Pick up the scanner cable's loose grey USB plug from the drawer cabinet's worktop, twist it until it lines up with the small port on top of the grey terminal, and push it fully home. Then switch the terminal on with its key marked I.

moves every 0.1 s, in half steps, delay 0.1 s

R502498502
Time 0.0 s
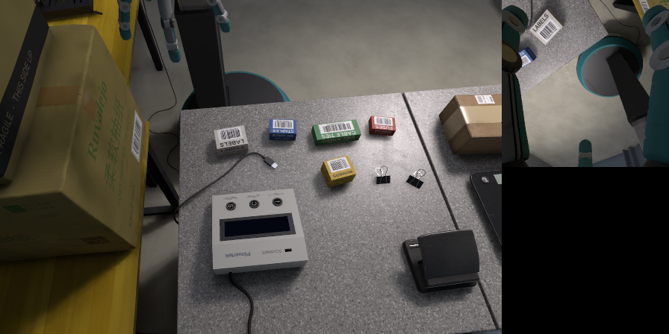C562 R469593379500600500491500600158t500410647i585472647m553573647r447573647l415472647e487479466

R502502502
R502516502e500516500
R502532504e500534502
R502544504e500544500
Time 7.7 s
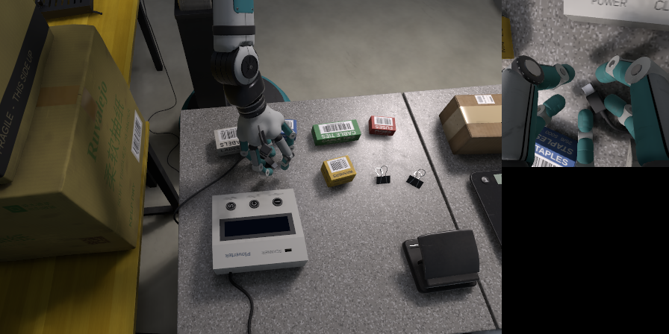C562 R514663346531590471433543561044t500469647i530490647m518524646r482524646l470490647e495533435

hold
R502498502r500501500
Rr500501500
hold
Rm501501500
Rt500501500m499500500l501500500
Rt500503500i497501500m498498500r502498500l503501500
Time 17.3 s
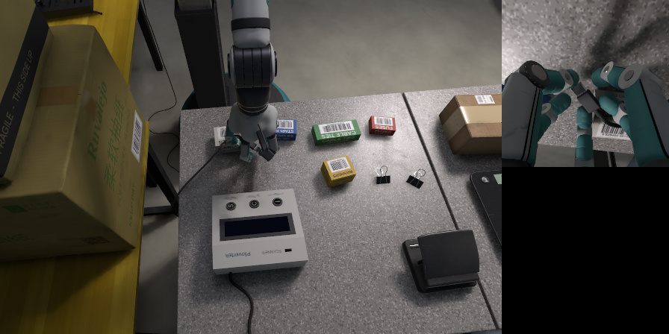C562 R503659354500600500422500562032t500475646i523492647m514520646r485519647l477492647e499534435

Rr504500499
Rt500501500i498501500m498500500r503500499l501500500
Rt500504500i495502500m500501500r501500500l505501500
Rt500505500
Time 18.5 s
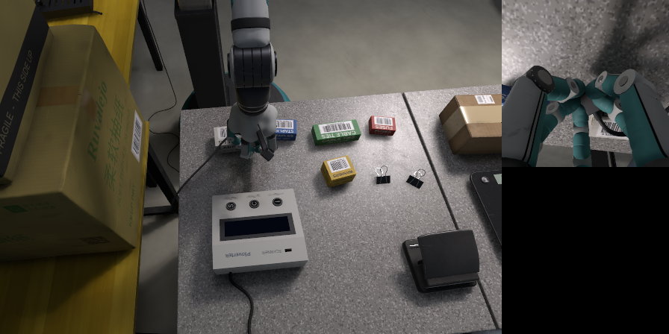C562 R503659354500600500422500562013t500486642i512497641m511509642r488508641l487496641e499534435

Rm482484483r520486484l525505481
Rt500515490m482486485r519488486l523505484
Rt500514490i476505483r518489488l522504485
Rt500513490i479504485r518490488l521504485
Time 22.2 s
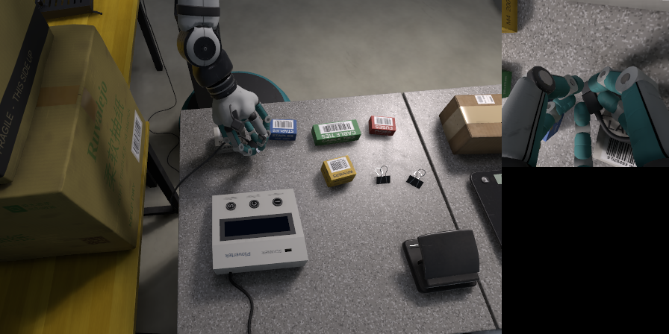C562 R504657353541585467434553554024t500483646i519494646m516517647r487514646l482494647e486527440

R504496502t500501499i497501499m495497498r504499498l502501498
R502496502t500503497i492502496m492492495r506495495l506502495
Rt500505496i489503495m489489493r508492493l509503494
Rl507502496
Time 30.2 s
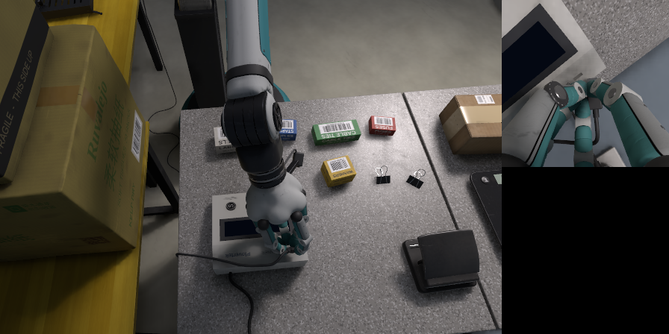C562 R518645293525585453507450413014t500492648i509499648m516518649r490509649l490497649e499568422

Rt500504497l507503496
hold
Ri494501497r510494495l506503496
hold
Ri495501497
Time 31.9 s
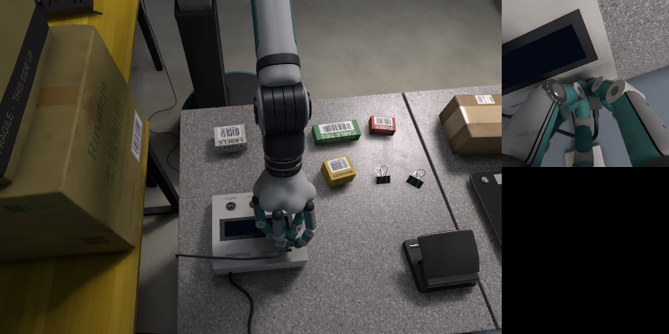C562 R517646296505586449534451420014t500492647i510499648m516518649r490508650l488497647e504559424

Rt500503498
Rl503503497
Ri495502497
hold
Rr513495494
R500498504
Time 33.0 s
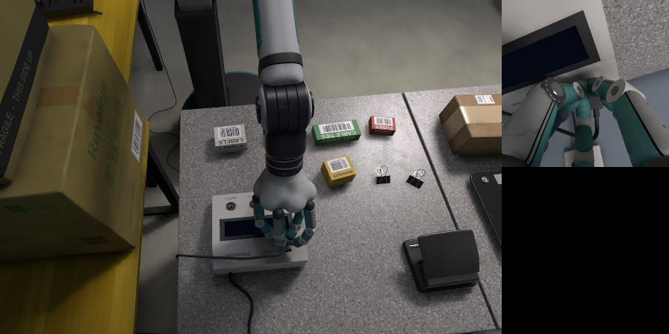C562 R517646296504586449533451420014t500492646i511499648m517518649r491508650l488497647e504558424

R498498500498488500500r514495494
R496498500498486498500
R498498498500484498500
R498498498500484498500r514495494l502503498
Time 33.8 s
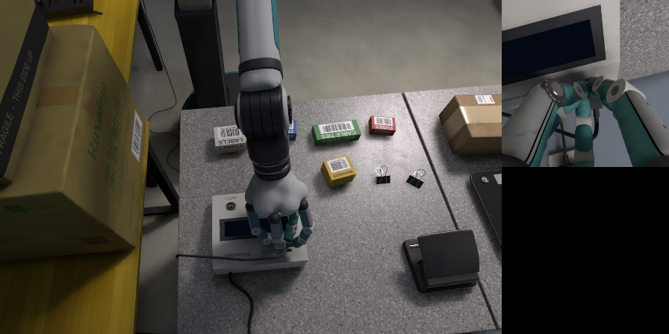C562 R516646295515585450546449427013t500492646i511499648m517517649r492508650l487497646e501561423

hold
Rt500503498
R500498502i494502496
R500500500
R500502498
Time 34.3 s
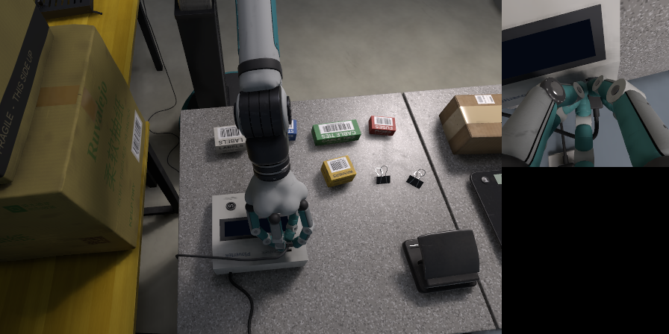C562 R516647295515585450546449427013t500492646i512499648m517517649r492507650l487497646e501561423

R500500498
R500500498
R500500500
R500500500
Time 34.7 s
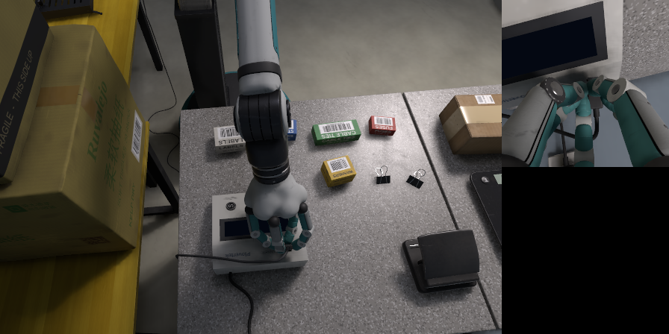C562 R516647294515585450546449427013t500492646i512498648m517517649r492507650l487497646e501563423

R500500498
R500500498
R500502500
R500502498
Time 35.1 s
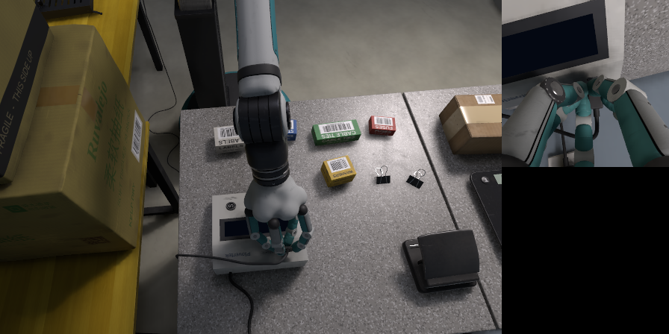C562 R515647293515585450546449427013t500492646i512499647m517518649r492507650l487497646e500565423

R500498502
R500498504
Ri493501496
hold
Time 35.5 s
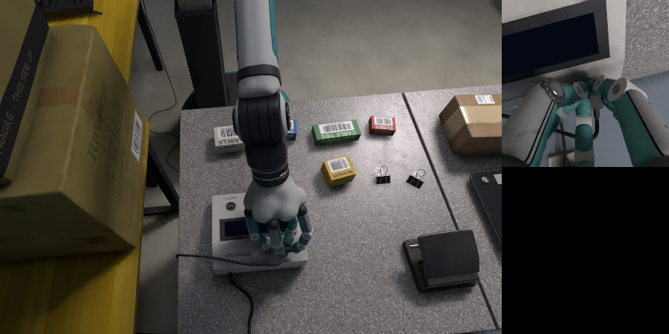C562 R515647293515585450546449427013t500492646i512499647m517518649r492507650l487497646e500565422

hold
hold
hold
Ri492501496
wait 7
R502500504
R502500504498500504500
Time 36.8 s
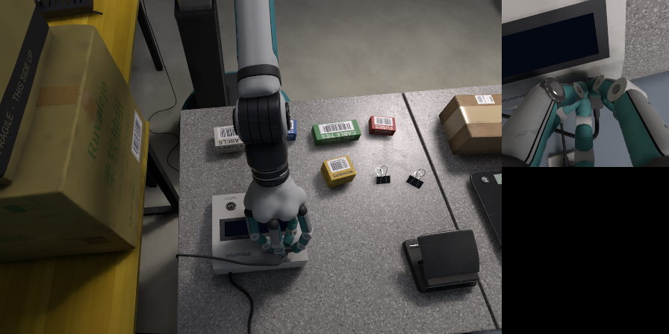C562 R515647293515585450546449427013t500492646i512499647m517518649r492507650l487497646e500565423

R502502506496500506500i492501496
R502502506494500508500
R502502506492500508500
R504504508492502508500
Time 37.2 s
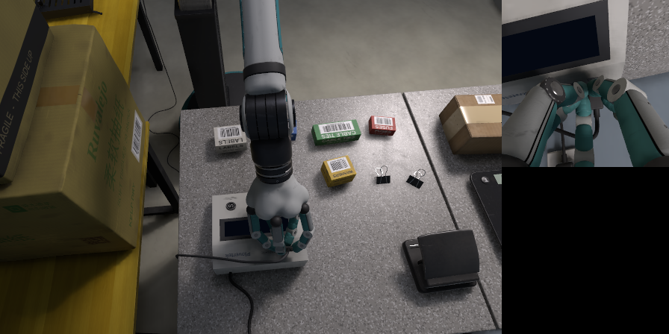C562 R516647294511583446548448430013t500492646i511499647m517518649r492507650l487497646e502561423

R504504508494502510500i492500496
R504504508494500510500
R504506508494500508500
R502504508496500506500
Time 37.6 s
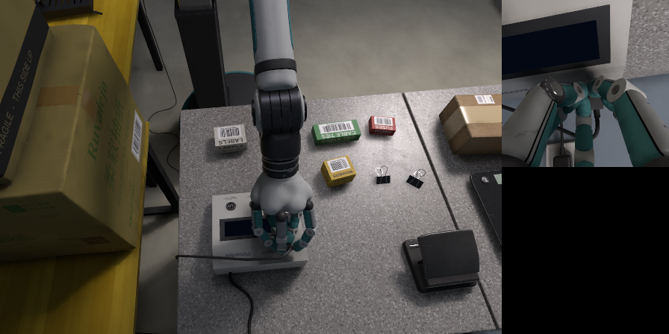C562 R516648294505581441551448432013t500492646i511499647m517518649r492507650l487497646e504557425

hold
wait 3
Ri493501497
hold
hold
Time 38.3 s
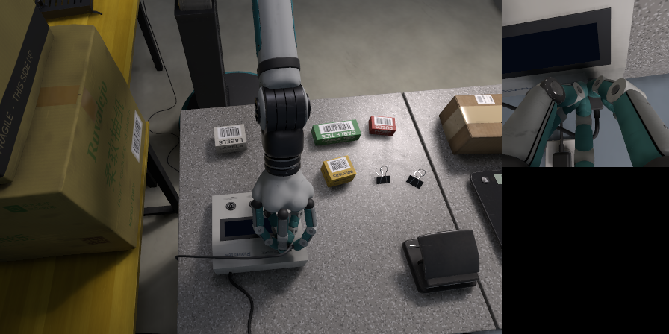C562 R516648294504580441552448432013t500492646i511499647m517518649r492507650l487497646e504556425

hold
R500504500506500496500
R500502498512500494500
R498502496514498492500
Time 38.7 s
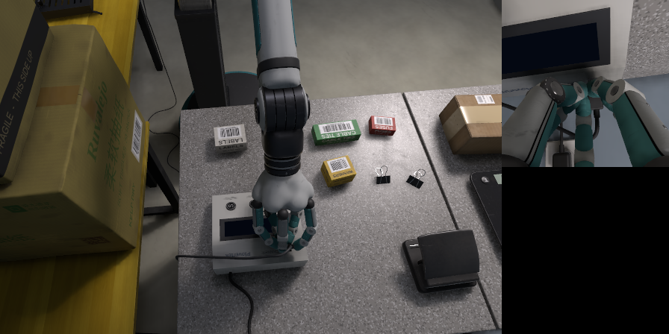C562 R516648294505581442551448432013t500492646i510499647m517518649r492507650l487497646e504557425

R498502496512498492500
R500502498
R502502498
R502502498t500502498m491492495
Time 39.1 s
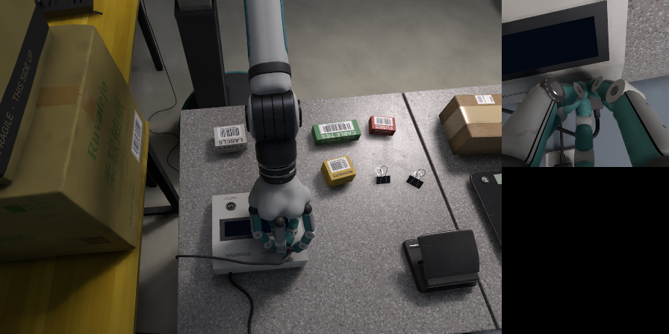C562 R516648293510585448549451428013t500492646i510499647m517519649r492507650l487497646e502564423

hold
R500502500
R498504500i494501497
hold
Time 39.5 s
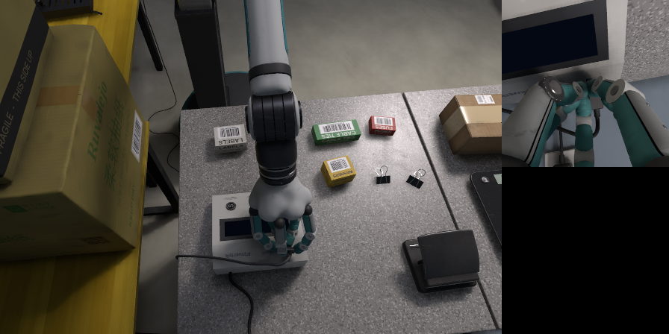C562 R516648293510585449549451428014t500492645i510499647m517519649r492507650l487497646e502565423

hold
hold
hold
hold
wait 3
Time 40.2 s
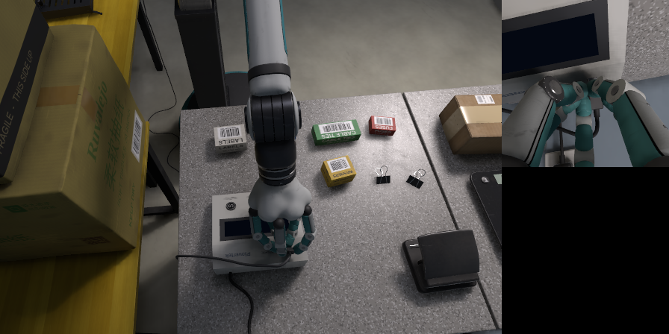C562 R516648293510585449549451428014t500492645i511499647m517520649r492507650l487497646e502565423

Ri494501497
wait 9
R498502500
R498502502500502500500
R496502502
hold
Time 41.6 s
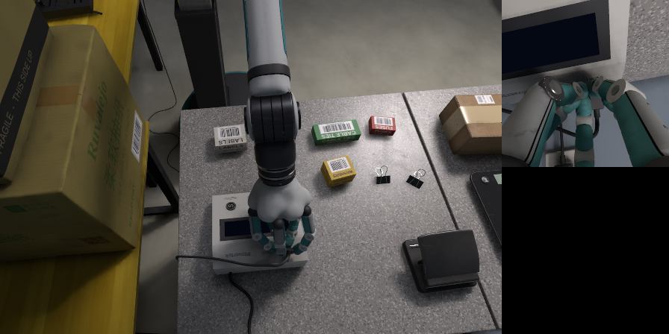C562 R516648293510585449549451428014t500492645i511499647m517519649r493507650l487497646e502565423

R498502504498500504500
R500502506494500506500
R502504508492500506500
R504504508494500506500
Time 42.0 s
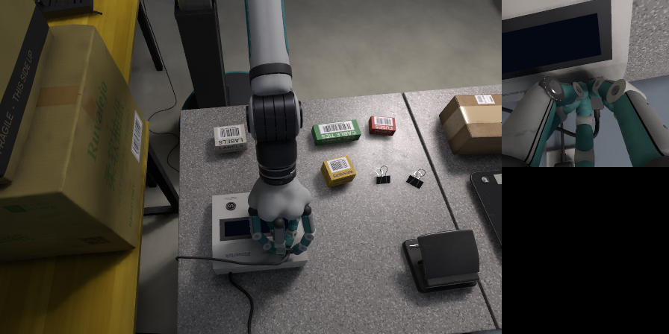C562 R516648293507584446550450429014t500492645i511499647m517520649r493507650l487497646e503561423

R504506508494500506500
R504506508496500504500
R504506506498500504500
R502506504500500502500
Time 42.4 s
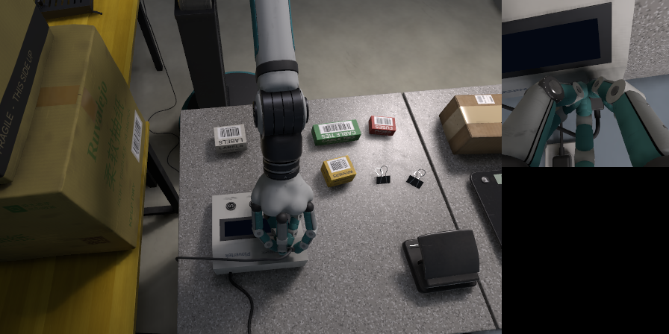C562 R516648294505582442551448431013t500492645i510499647m517519649r493507650l487497646e504559424

hold
hold
hold
Ri494501497
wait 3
Rt500502499
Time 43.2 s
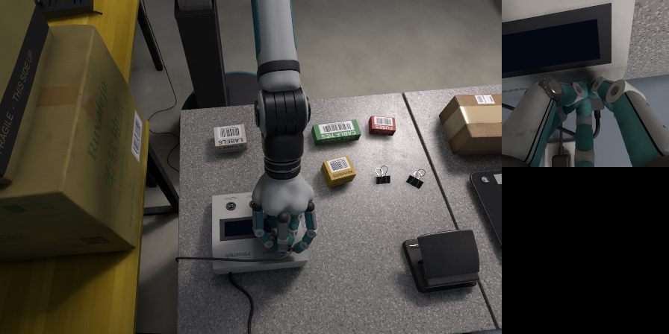C562 R516648293504581442552448432014t500492645i510499647m517519649r493507650l487497646e504559424

hold
Ri495501497
hold
hold
hold
hold
hold
hold
hold
hold
hold
hold
Rt500501499
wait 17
Ri496502497
hold
hold
R502504506
hold
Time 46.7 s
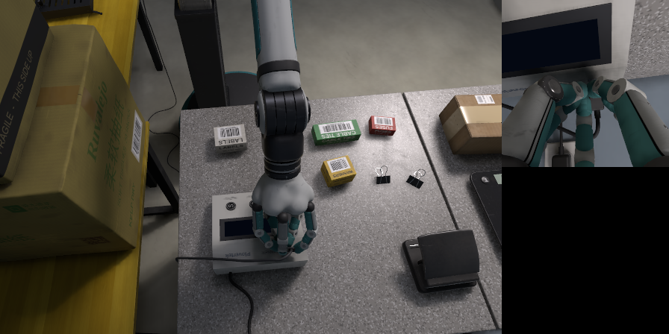C562 R516648293504581442552448432014t500492645i510499647m517519649r493507650l487497646e504559424

hold
hold
Rl502502498
hold
hold
hold
hold
Ri495502497
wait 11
Rt500502499
hold
hold
hold
hold
hold
hold
hold
hold
hold
hold
Ri495501497
hold
hold
hold
hold
hold
R502506504
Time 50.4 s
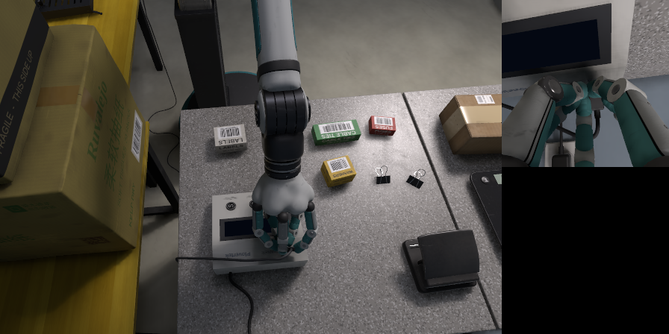C562 R516648294504581442552448432013t500492645i511499647m517519649r493507650l487497645e504559424

R502506502
R502506502
R502506502
hold
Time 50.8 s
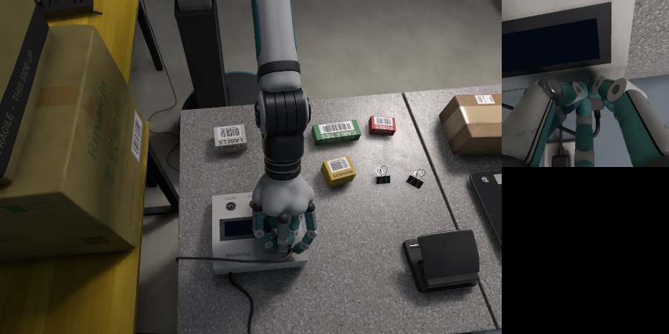C562 R516648293504581442552449432013t500492645i511499647m517519649r493507650l487497645e504560424

hold
Ri495502498
hold
hold
hold
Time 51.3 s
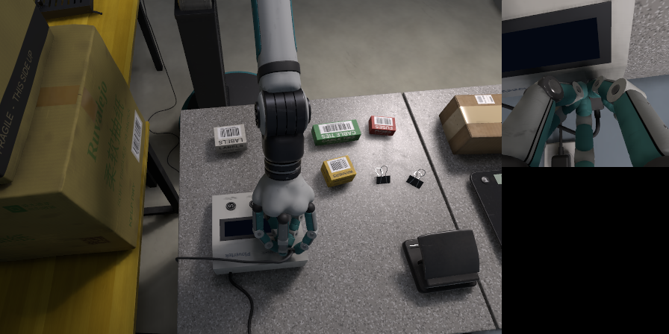C562 R516648293504581442552449432013t500492645i510499647m517519649r492507650l487497645e504560424

hold
R504506502
hold
hold
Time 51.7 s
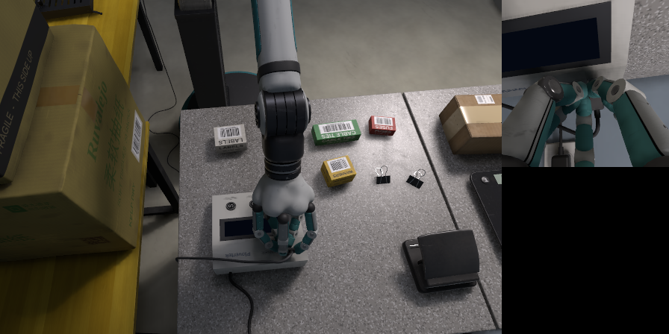C562 R516648293504581442552449432014t500492645i510499647m517519649r492507650l487497645e504560424

Rt500501499
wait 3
R502506504
R500506504
hold
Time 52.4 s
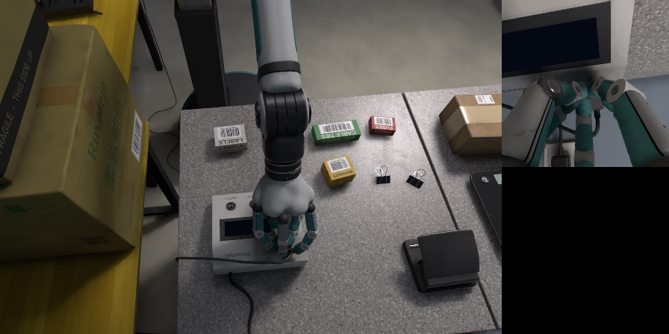C562 R516648293504581442552449432014t500491644i510499647m517519649r492507650l487497645e504560424

R498506502
hold
Ri496502497
R500506504
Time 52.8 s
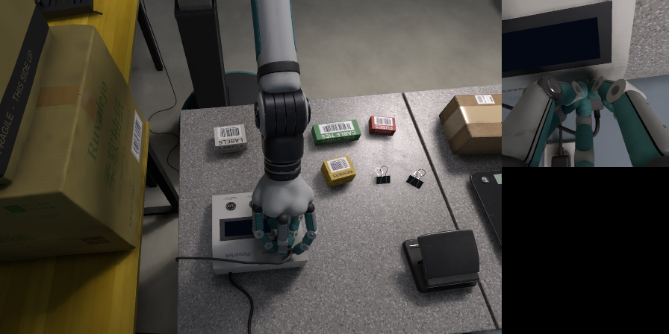C562 R516648293504581442552449432014t500492644i510499647m517520649r492507650l487497645e504560424

hold
hold
hold
hold
hold
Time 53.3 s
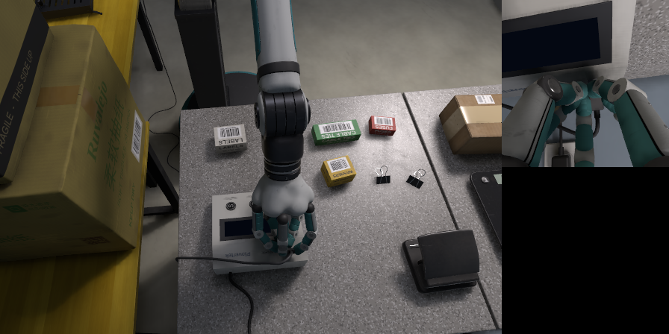C562 R516648293504581442552449432014t500492644i511499646m517520649r492507650l487497645e504560424

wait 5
Ri495501498
Rt500502499
hold
hold
hold
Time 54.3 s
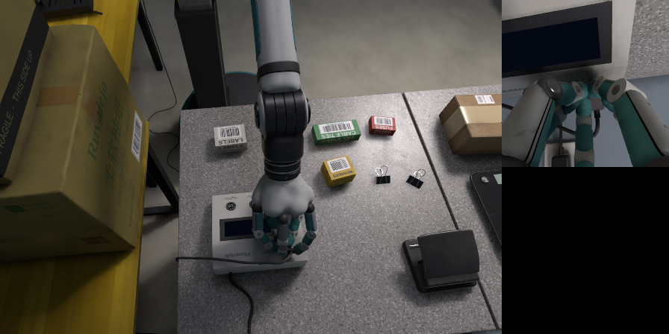C562 R516648293504581442552449432014t500492644i510499647m517520649r492507650l487497645e504560424

hold
hold
hold
hold
hold
hold
hold
hold
hold
hold
hold
hold
hold
hold
hold
hold
hold
hold
hold
hold
hold
hold
hold
hold
hold
Ri495501497
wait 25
Ri494501497
hold
hold
hold
hold
hold
hold
hold
hold
hold
hold
hold
hold
R500506504
R500508504
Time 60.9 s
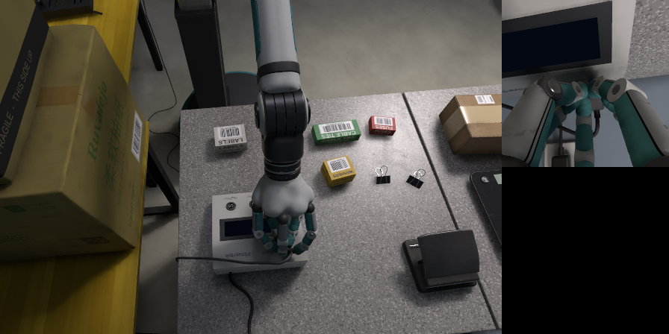C562 R516648293504581442552449432014t500492644i510499647m517520649r492507650l487497645e504560424

R500508506
R502510508
R502510508
R500510508
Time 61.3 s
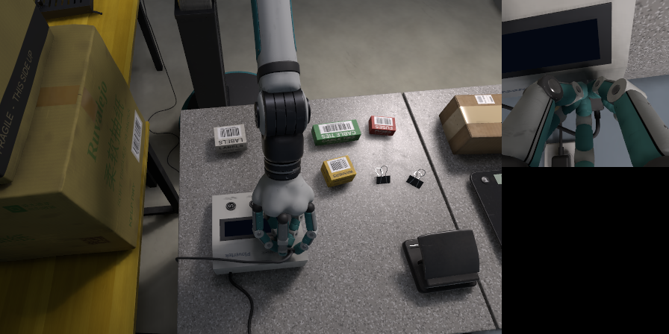C562 R516648293504581442552448432014t500492644i510500646m516520649r492507650l487497645e504559424

R500510510
R500512510i495500498
R500512510
Ri495500498
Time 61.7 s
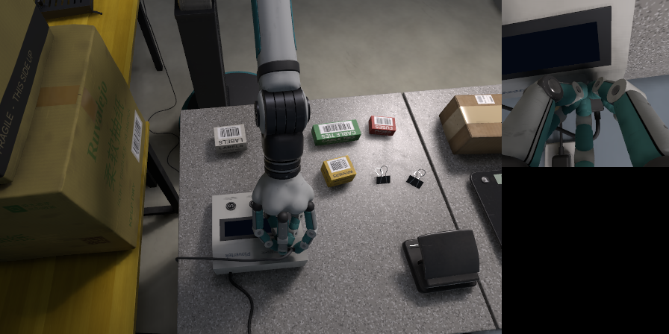C562 R516648294504581442552448432014t500492644i510500646m516520649r492507650l487497645e504558424

R500512508
hold
hold
hold
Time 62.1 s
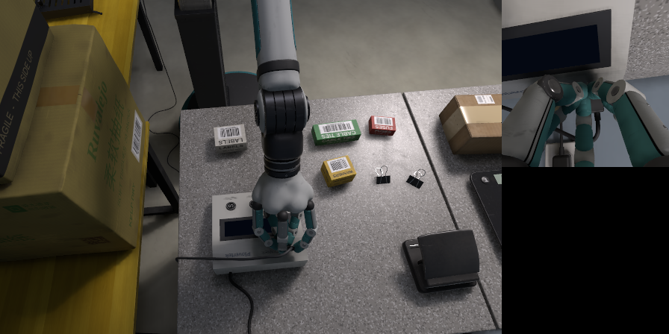C562 R516648294505581442552448432014t500492644i510501646m516521649r492507650l487497645e504558424

hold
hold
Ri496500498
hold
hold
hold
hold
Ri496500498
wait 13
R502508506
R502504504
R502502504504500500500
R500500504504500496500
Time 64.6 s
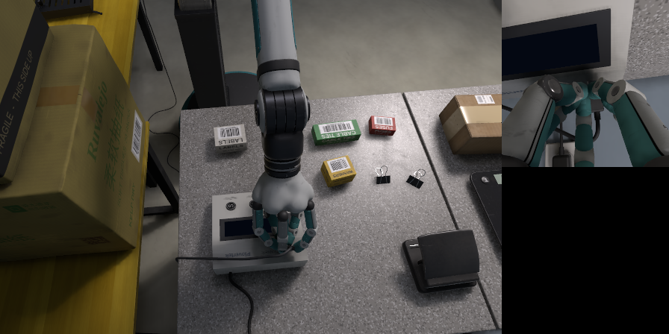C562 R516648294505582442551449431013t500492644i510500647m516520649r492507650l487497645e504558424

R498498504504500488500
R498498504506500482500
R496498502508500478500
R496498502508498478500
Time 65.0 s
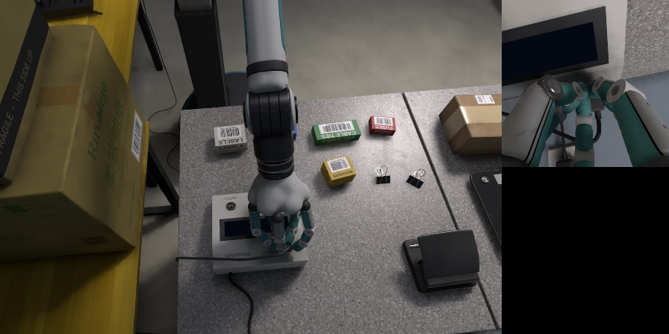C562 R516648294512582445546446430013t500492644i510500647m517519649r493507649l487496645e502559424

R498498502504498486500
hold
hold
hold
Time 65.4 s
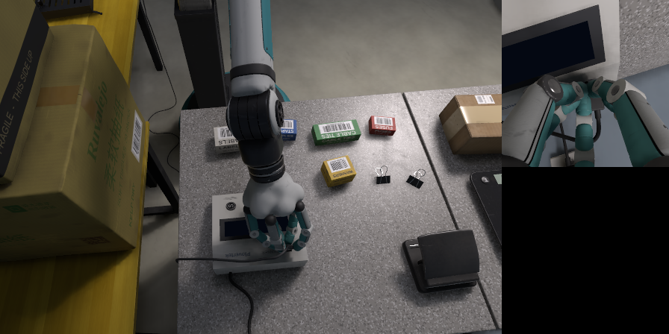C562 R516648294520582447542444428013t500492644i510499647m517519649r493506649l487496645e499561423

hold
hold
hold
hold
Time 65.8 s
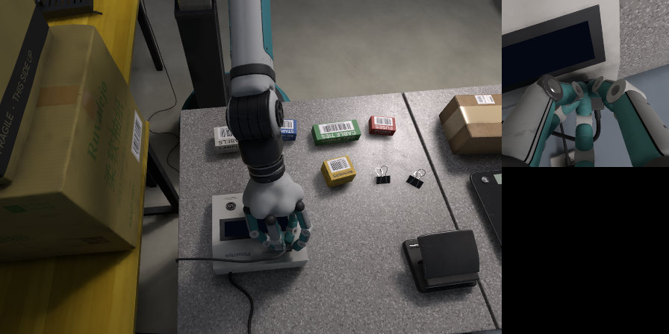C562 R516648294520582447542444428013t500492644i510499647m517519649r493506649l487496645e499561423

hold
hold
hold
hold
hold
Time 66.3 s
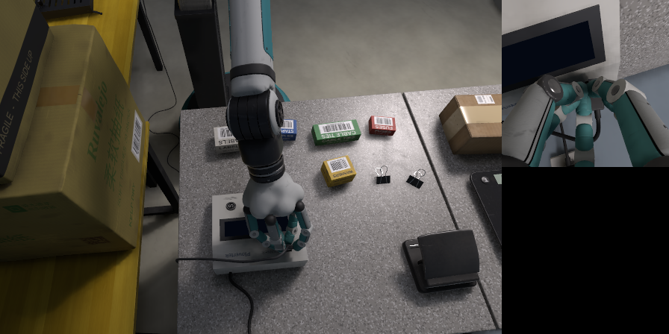C562 R516648294520582447542444429013t500492644i510499647m517519649r493506649l487496645e499561423

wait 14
Ri494501497
hold
hold
R500498500
R498498498
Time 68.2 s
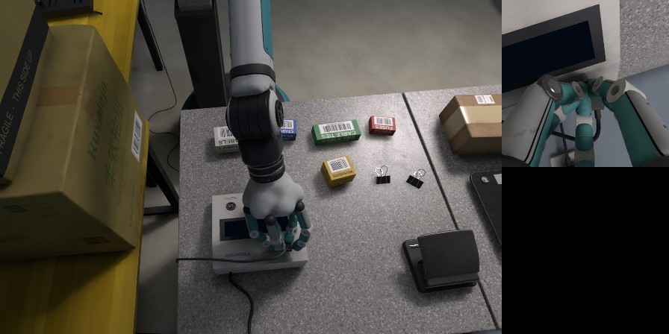C562 R516648294520582447542444429013t500492644i510499647m517519649r494506649l487496645e499561423

R498498498
R498498498
R498500498r512497495
R498500498
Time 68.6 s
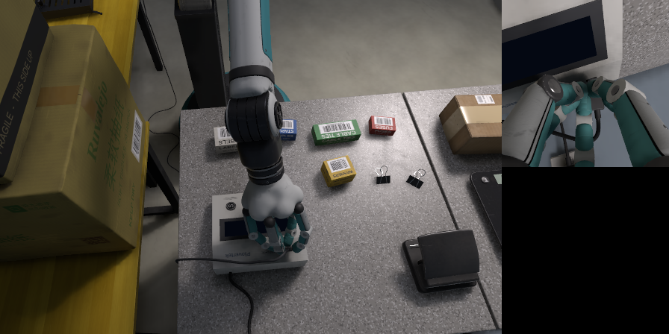C562 R515648293520582447542444429012t500492644i510499647m517519649r494506649l487496645e499562423

hold
R500500500
R500500500
hold
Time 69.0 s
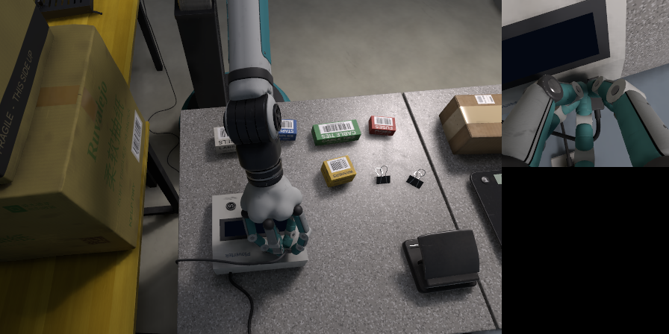C562 R515648292520582447542444429012t500492644i510499647m517519649r494506649l487496645e499564423

R500500502
hold
hold
hold
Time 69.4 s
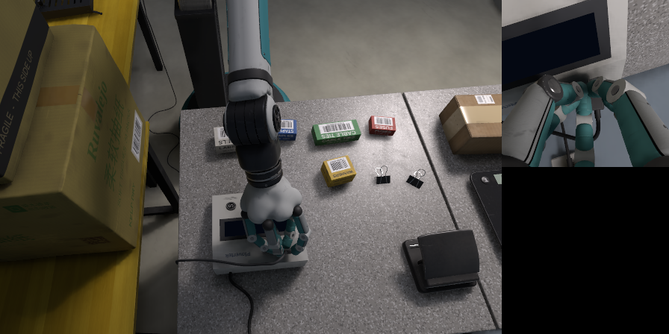C562 R515648292520582447542444429012t500492644i510499647m517519649r494506649l487496645e499565423

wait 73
Ri493501497
hold
hold
hold
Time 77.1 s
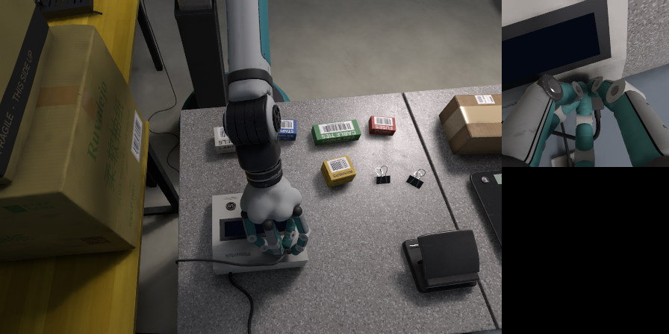C562 R515648292520582447542444429012t500492644i510499647m517519649r494506649l487496645e499565423

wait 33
Ri494501497
hold
hold
hold
hold
hold
hold
hold
hold
hold
hold
hold
hold
hold
hold
hold
hold
hold
hold
R500500502
R498500504
R498502506
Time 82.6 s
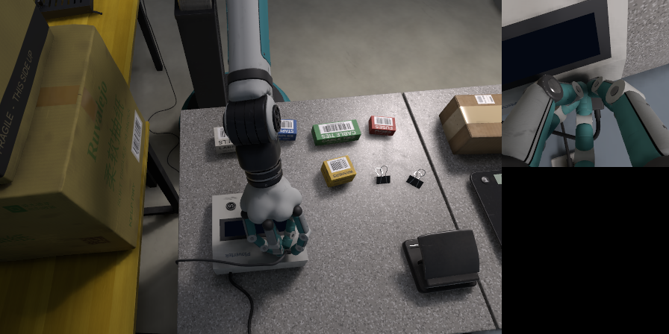C562 R515649293520582447542444429012t500492644i510499647m517519649r494506649l487496645e499564423

R498502506
hold
hold
hold
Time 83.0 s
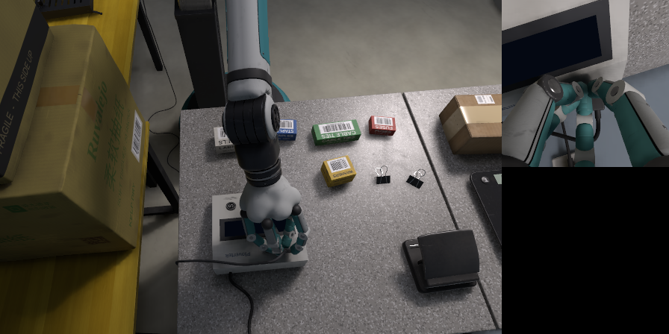C562 R515649293520582447542444429012t500492644i510500647m518520649r494506649l487496645e499564423

hold
hold
hold
hold
hold
hold
hold
hold
hold
hold
hold
hold
hold
hold
hold
hold
hold
hold
hold
hold
hold
Ri493500497
hold
hold
Ri494500496
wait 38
Ri494501497
hold
hold
hold
hold
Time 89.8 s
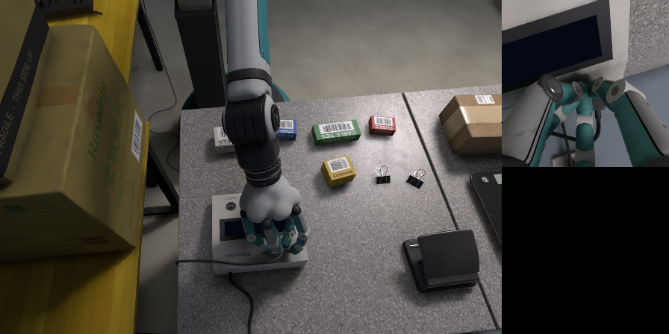C562 R515649293520582447542444429012t500492644i510499647m518520649r495506649l487496645e499564423

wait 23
R502500506500500508500
R504500506500500514500
R506500506500500516500
R506502504500500516500
